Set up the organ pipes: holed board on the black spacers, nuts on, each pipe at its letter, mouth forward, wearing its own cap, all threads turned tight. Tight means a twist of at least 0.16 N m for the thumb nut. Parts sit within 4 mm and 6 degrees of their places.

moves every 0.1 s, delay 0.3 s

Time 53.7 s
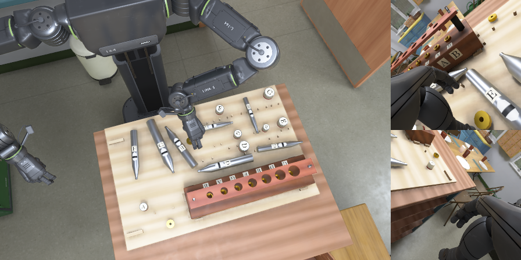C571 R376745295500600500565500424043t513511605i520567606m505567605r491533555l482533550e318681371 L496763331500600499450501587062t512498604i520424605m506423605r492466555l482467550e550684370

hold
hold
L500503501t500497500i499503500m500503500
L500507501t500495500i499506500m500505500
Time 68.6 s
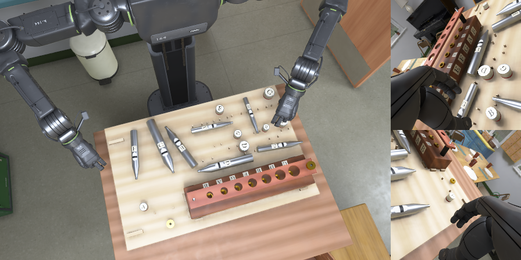C571 R420745308500600500565500424043t513511605i520567606m505567605r491533555l482533550e359681382 L577745347500600500538500593038t512486604i520436605m505436605r492466555l483468550e611679433

B500529500
B500518500
B500507500
hold
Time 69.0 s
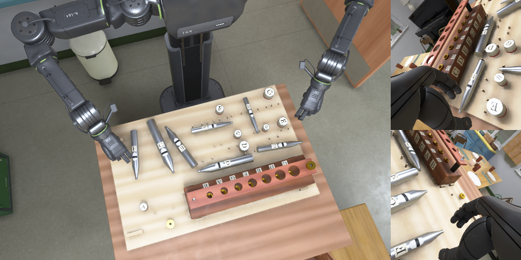C571 R440745313499600500566500424043t513511605i520567606m505567605r491533555l482533550e380681388 L597746353499600500538500593038t512486604i520436605m505436605r492466555l483468550e632679439

L497499500
hold
hold
hold
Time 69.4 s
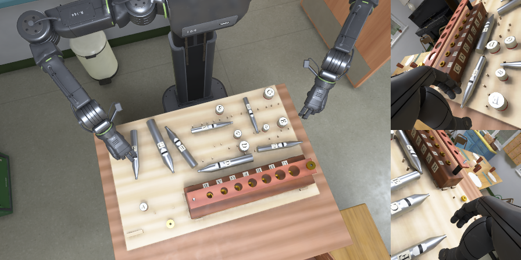C571 R442745314500600500565500424043t513511605i520567606m505567605r491533555l482533550e384681389 L599745353500600500538500593038t512486604i520436605m505436605r492466555l483468550e636679440

R506500494500502500500 Lt501498500i500501500m500501500
R511503486500503500500 Lt501491499i499505499m500504499r500500499l500499499
R520508473500506500500 Lt500497500i500502500m500501500r499500500
R530511464500508500500 Lt501490498i499505499m500505499r500500499l500500499
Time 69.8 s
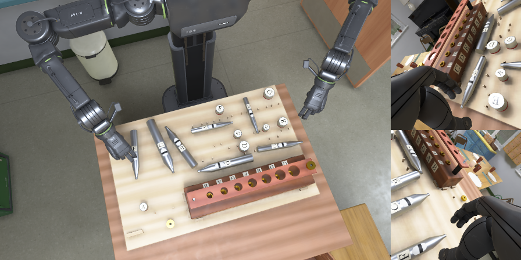C571 R442745314500600500565500424043t513511605i520567606m505567605r491533555l482533550e384681389 L599746353500600500538500593038t512486604i520436605m505436605r492466555l483468550e636679440

R537514457499510500500 Lt500503501i500499501m500499501r500500501l500500501
R539515453499511500500
R538515451499512500500
R536514449499512500500
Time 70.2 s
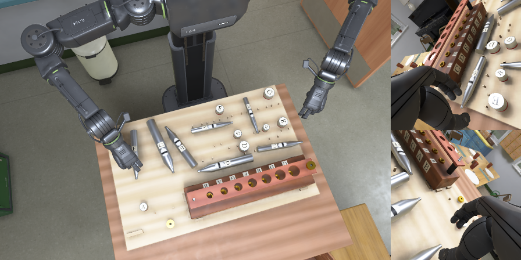C571 R449748305500600501560501420043t513511605i520567606m505567605r491533555l482533550e388685380 L599745353500600500538500593026t513478603i519440605m505439604r492466554l482467549e636679440

R533514447499512500500e544517453
R531514446499512500500
R530514445499511501500
R529515445499511501500
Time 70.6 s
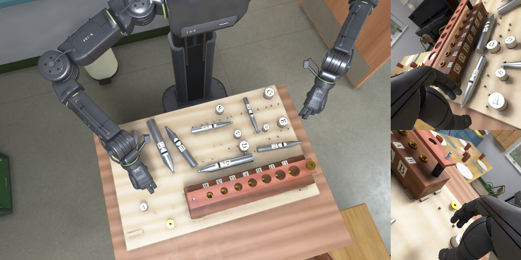C571 R462753288500600501549501413043t513511605i520567606m505567605r491533555l482533550e399692364 L599746353500600500538500593033t513483605i520438606m505437605r492466555l482467550e636679440

R527517445498511501500
R524518449498511500500
R518518460498509500500
R511516473499507500500
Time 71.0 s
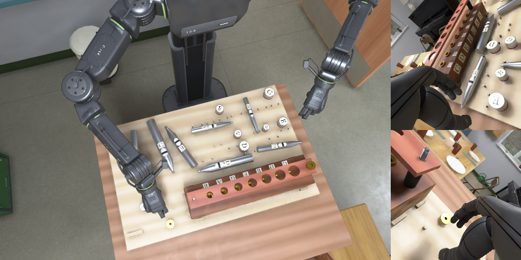C571 R472759269500600501537501407043t513511605i520567606m505567605r491533555l482533550e416697350 L599746353500600500538500593033t513483605i520438606m505437605r492466556l482467550e636679441

R505511486
R501506495499502501500
hold
hold
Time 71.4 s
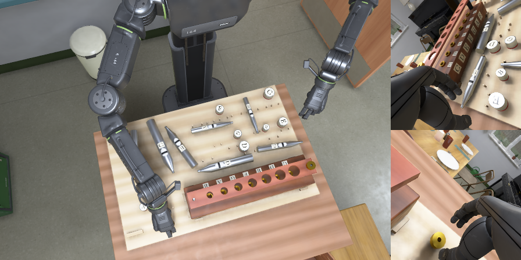C571 R479764256500600501528501404043t513511605i520567606m505567605r491533555l482533550e434702342 L599746353500600500538500593033t513483605i520438606m505437605r492466556l482467550e636680441

hold
hold
hold
R499499501
R498499501
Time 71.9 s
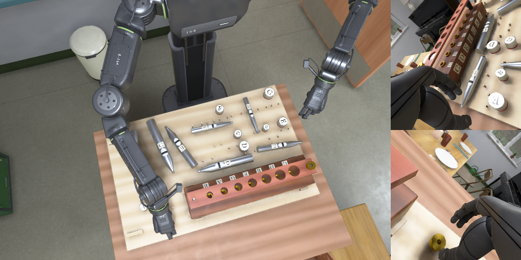C571 R479766255499600500527500404043t513511605i520567606m505567605r491533555l482533550e437703341 L599746353500600500538500593033t513483605i520438606m505437605r492466556l482467550e636680441

hold
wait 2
R498507501
R498515501500500499500
R498522501
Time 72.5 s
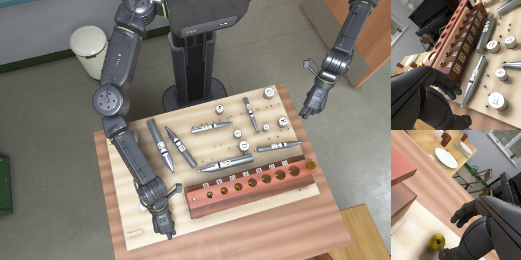C571 R479766255499600500527500404043t513511605i520567606m505567605r491533555l482533550e437703341 L599746353500600500538500593033t513483605i520438606m505437605r492466556l482467550e636680441

R498524501
R498523501
R499518502
R499512502
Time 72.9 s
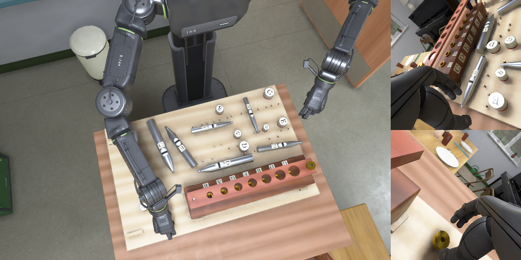C571 R478771254500600500527500404043t513511605i520567606m505567605r491533555l482533550e439705341 L599746353500600500538500593033t513483605i520438606m505437605r492466556l482467550e636680441

hold
hold
hold
hold
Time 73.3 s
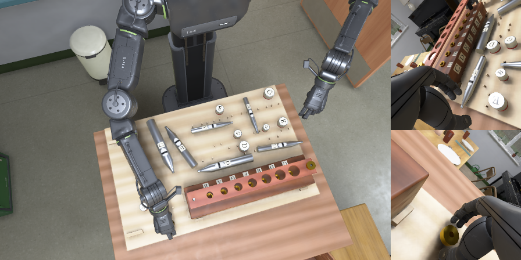C571 R478777254500600500527500404043t513511605i520567606m505567605r491533555l482533550e442708342 L599746353500600500538500593033t513483605i520438606m505437605r492466556l482467550e636680441

Rt500506500i500494500m500495500
hold
Rt500506500i500494500m500495500
Rt500505500i500493500m500495500
Rt500504500i500493500m500495500
Rt500504500i500493499m500495500
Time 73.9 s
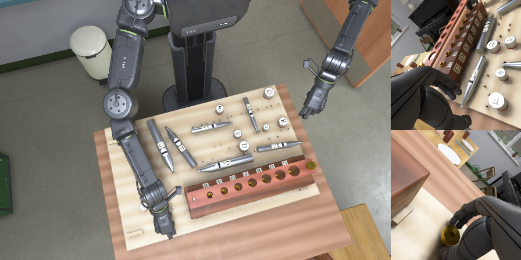C571 R478777254500600500527500404035t513515605i520562606m505564605r491533555l482533550e443709342 L599746353500600500538500593033t513483605i520438606m505437605r492466556l482467550e636680441

Rt500499500i500498499m500495500
Rm500495500
Rm500495500
Rt500504500i500498500m500499500
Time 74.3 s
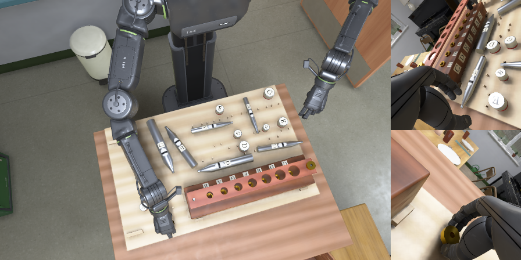C571 R478777254500600500527500404026t512519605i520557606m505558605r491533555l482533550e443709342 L599746353500600500538500593033t513483605i520438606m505437605r492466556l482467550e636680441

Rt501513498i499495499m500497498r500500499l500500499
Rt502521494i499491497m500493496r500500498l501500498
Rt502525492i498488496m499489495r500500497
Rt501516496i499491498m499492497l501500498
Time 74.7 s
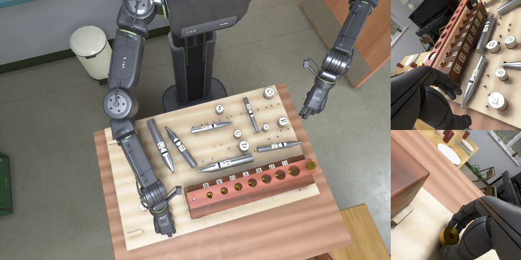C571 R478777254500600500527500404026t513517605i520556605m505554606r491533555l482533550e443709342 L599746353500600500538500593033t513483605i520438606m505437605r492466556l482467550e636680441

Rr500500498l501500498
Rr500500498
Ri498491497r500500498l500500498
hold
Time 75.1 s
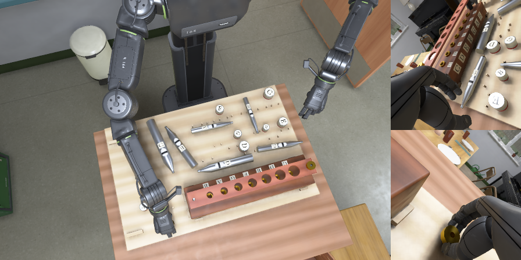C571 R478777254500600500527500404022t513520604i520556605m505555605r492533553l483533548e443709342 L599746353500600500538500593033t513483605i520438606m505437605r492466556l482467550e636680441

Rr500500498l500500498
hold
R500497502
R500491502r500501498l500501499
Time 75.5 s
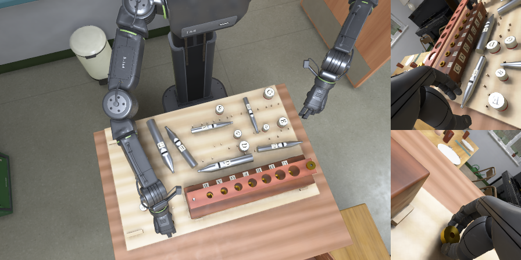C571 R478777254500600500527500404022t512520605i520555605m504554605r492533551l482533546e443709342 L599746353500600500538500593033t513483605i520438606m505437605r492466556l482467550e636680441

R500483502e493488498
R500472502e488484497
R502463503
R505453507t501517495r500501499l500501499
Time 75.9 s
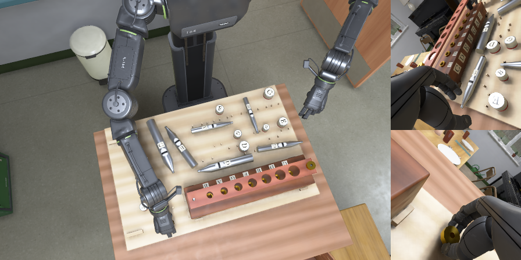C571 R478776254500600500527500404022t512520605i520555605m504554605r492533549l482533544e442708342 L599746353500600500538500593033t513483605i520438606m505437605r492466556l482467550e636680441

R510446511t501519494i499490497m500492497
R516443516t501521493i498489496m500491496
R522444520t501522493i498488496m500490496r499501500
R527447525t502522493
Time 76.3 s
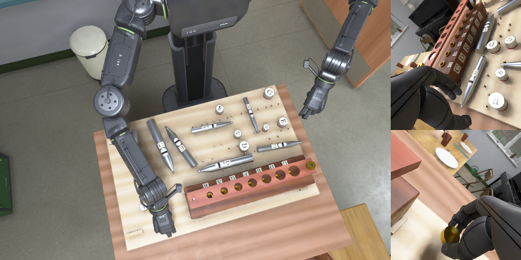C571 R479766255500600500527500404022t512520605i520555605m504554605r492534548l482534544e436702341 L599746353500600500538500593033t513483605i520438606m505437605r492466556l482467550e636680441

R531451528r500501500e495478498
R535459531
R536469532
R529485527
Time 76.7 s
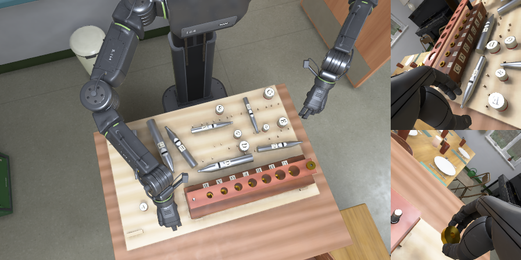C571 R485747261500600500527499404022t511520604i520555605m504554605r491535547l482535543e430695341 L599746353500600500538500593033t513483605i520438606m505437605r492466556l482467550e636680441

R520499519500500500500
R510505510
R504504505
hold
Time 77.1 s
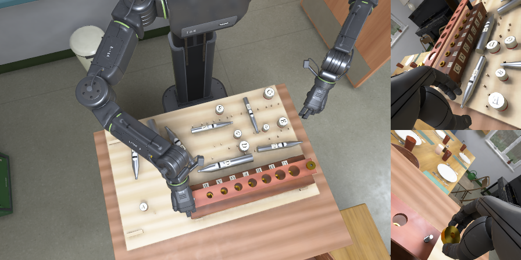C571 R497736271500600500527500404022t511520604i520555605m504554605r492536547l482535543e430690341 L599746353500600500538500593033t513483605i520438606m505437605r492466556l482467550e636680441

hold
hold
R500503501
R501506501
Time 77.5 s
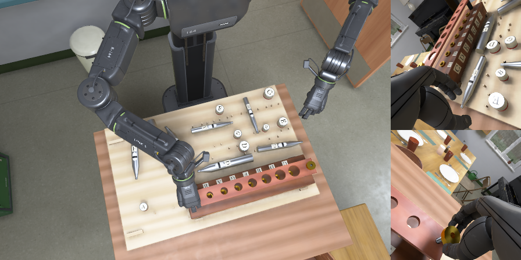C571 R499738273500600500527500404022t511520604i520555605m504554605r492536547l482535543e431691341 L599746353500600500538500593033t513483605i520438606m505437605r492466556l482467550e636680441

R501508501
R500507501
R499507501t502519495i499490497m501491497
R499506501t502515496i499491497m501493497
